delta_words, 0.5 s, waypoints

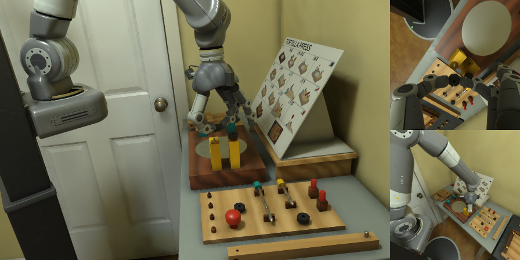R 29 288 735, 0 100 0, 79 0 62, 20, tips 0 -25 157, 30 95 176, 0 18 160, -30 95 176. Base. Camera 461, -4 36 93, 99 11 0

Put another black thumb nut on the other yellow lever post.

R left 4 down 10 away 10 ccw 10 close 14t500505498i500501500m500490496r500502500 B500500500
